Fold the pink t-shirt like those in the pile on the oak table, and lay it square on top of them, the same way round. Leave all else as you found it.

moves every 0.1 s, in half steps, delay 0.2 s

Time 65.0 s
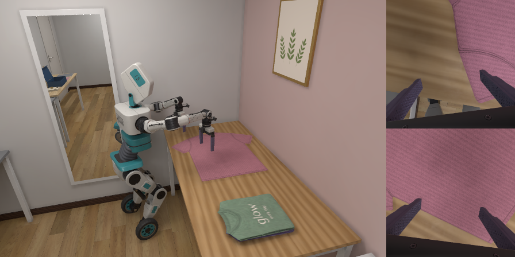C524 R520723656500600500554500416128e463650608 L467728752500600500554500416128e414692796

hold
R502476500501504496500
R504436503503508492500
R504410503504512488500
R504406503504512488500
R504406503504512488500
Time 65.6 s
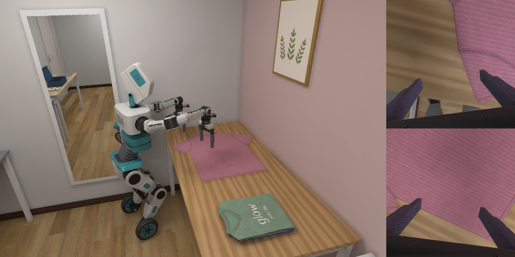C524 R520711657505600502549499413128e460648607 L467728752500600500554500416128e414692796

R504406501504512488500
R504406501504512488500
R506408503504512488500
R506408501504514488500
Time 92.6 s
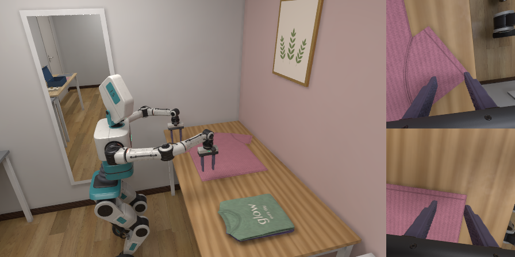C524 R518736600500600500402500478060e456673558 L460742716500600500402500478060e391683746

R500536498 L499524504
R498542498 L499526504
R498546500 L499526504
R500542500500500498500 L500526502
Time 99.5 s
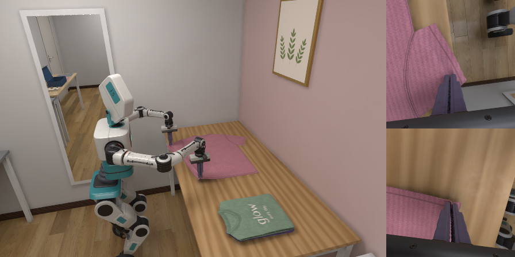C524 R503747596500600500402500478004e453681538 L444747713500600501402500478002e379686752

R453502488 L453500490
R455498491 L455498491
R455496491 L455498491500500500500
R457498491 L455498491
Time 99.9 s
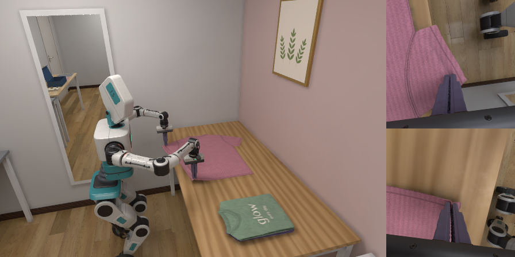C524 R493746593500600500402500478004e450681530 L434746711500600500402500478002e372684754

R457498491 L457498489
R459498491 L457500489
R459498489 L459500491
R461498490500500500500 L461498492
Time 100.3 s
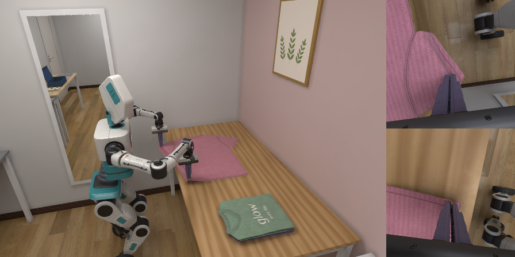C524 R483746591500600500402500478004e447681525 L425746709500600500402500478002e365683756

R463500492 L463498490
R467500493 L467500493
R469500493 L468500495
R471498493 L471498493
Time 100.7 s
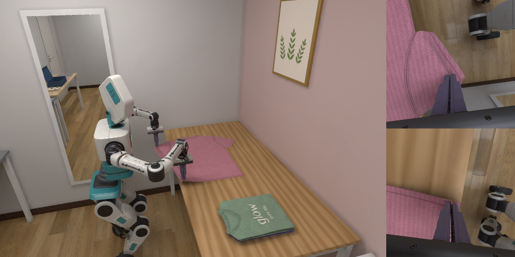C524 R475746589501600500402501478004e444681520 L416745707500600500402500478002e359683756

R473498494e490492484 L475498494
R477500494 L479500495
R486500498 L486500498
hold
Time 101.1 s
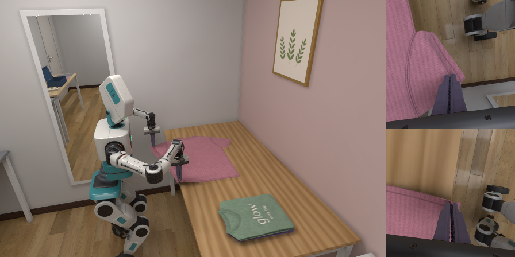C524 R469745588501600500402501478004e442680517 L410745706500600500402500478002e355681757

hold
hold
hold
hold
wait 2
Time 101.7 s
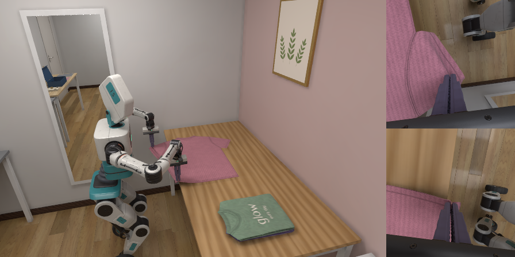C524 R468745588500600500402500478004e442681517 L409745706500600500402500478002e354681757

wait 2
R502500500499500504500 L508486501500500502500
R502498500498500510500 L516470503499500506500
R502498500498500514500 L521462505498500510500
R504498501498500514500 L525460506498500510500
R504498501496500515500 L529458507498500510500
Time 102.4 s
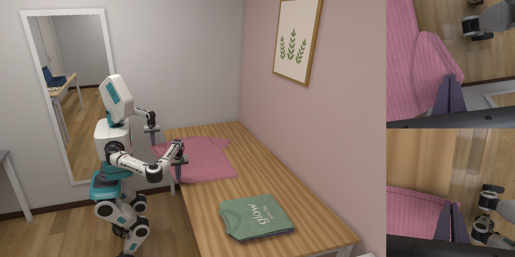C524 R468745588494600499403494478004e444681519 L412740706496600499403496478002e359681756

R504498501496500515500 L529458507498500512500
R506498501497500516500 L533458507498500512500
R508500501498500514500 L535458508498500510500
R510500502496500512500 L539460508498500510500e548484489
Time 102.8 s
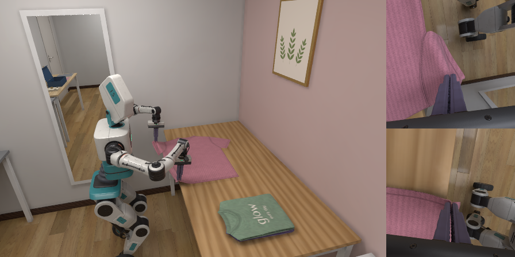C524 R469744588482598497404482478004e446681524 L419731708487599497403487478002e369680755

R508500501496500512500e508500515 L541464509498500510500e545470487
R510498502496500514500 L547466510498500510500e545462483
R512500504498500514500 L549468510498500510500e544458481
R512500504498500514500 L553474512499500508500e542460478
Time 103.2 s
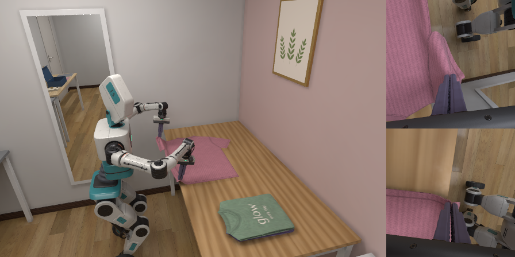C524 R471744588473596494406472479004e449681529 L428722710480598495405479479002e380675752

R512500502496500512500 L555478513499500508500e547460473
R512502502496500512500e511494530 L553484510499500508500e545462471
R512502502498500512500e512490528 L551490510499500508500e541468470
R510500502498500510500e510490526 L547492512499500506500e539474470
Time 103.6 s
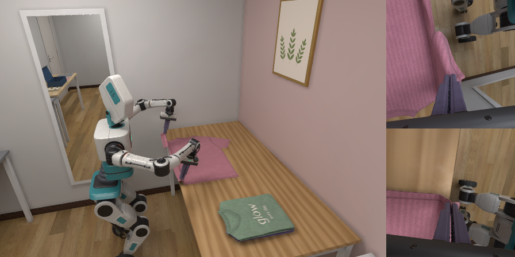C524 R474744589463593492410462480004e452682536 L439717712473596494406472479002e390666746

R508500503497500508500e508492526 L543494511499500504500e537476469
R508500503497500508500e508492526 L539494508499500504500e535478469
R508500501499500508500e507494521 L533498507499500504500e531480471
Re504498513 L519500505
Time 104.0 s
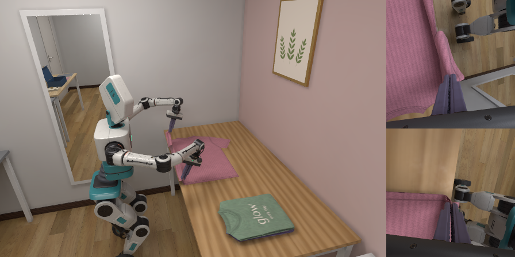C524 R476744590457590491413456480004e454680541 L449716714468594492408467479002e399661739

L506500501
hold
hold
hold
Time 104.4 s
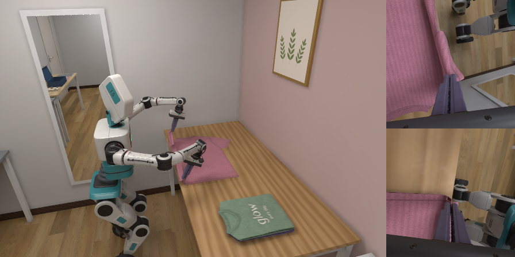C524 R476744590455589490413454480004e454679543 L451716715467594492408466479002e401659737

hold
R500500500
B501500501
R496500499 L496500499 B502500500
R492500499 L494500499 B503500500
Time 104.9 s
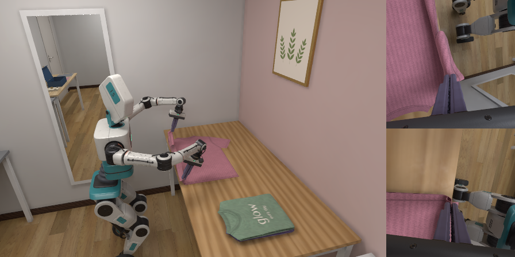C524 R476745590455589490413454480004e454679543 L451716715467594492408466479002e401659737

R490500498 L490500498 B505500500
R490500498 L488500498 B506500500
R488500496 L488500498 B507500500
R485500496 L484498497 B508500500
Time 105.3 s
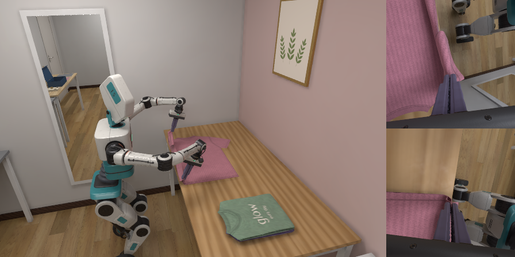C524 R476744590455589490413454480004e456680541 L451716715467594492408467479002e401659739

R483500495 L483498495 B509500500
R480502497 L480500497 B510500500
R478500497 L479500495 B511500500
R477500494 L477500494 B511500500
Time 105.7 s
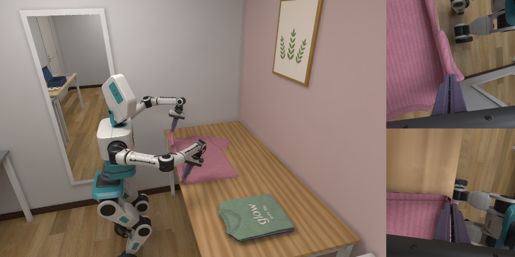C524 R476745590455589490413454480004e458680539 L451716715467594493408467479002e402659742

R477500494500500502500 L477500494 B512500499
R473500494 L475500494 B513500499
R473500494 L473500494500500502500 B515500500
R473500494e491492478 L471500493 B515500500
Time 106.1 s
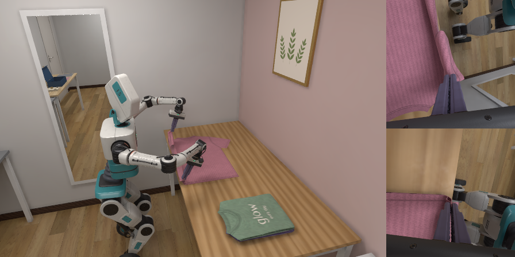C524 R476745590455589490413454480004e462680536 L451716715468594493408467479002e403659746

R471500493 L470500495e478498511 B515500500
R469498493 L468500495 B516500500
R469498493 L469498493 B516500500
R469502493 L469500493 B516500500
